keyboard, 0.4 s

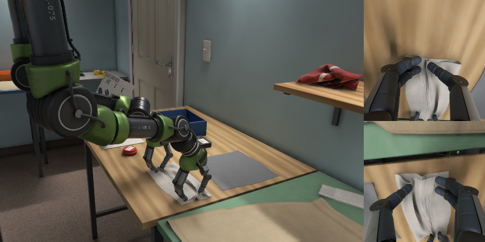R 45 520 848, 0 100 0, -88 0 -48, 46, tips 0 -33 145, 12 30 146, -12 29 146. L -74 519 1020, 0 100 0, 88 0 48, 11, tips 0 15 145, 12 -14 146, -12 -13 146. Base. Camera 537, 1 32 95, 100 -3 0

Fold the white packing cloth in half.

R> d1 r34 z5 thumb 0 -3 0 index 0 4 0 middle 0 5 1 L> d1 r27 w4 z15 thumb 0 8 0 index 0 -5 0 middle 0 -7 0
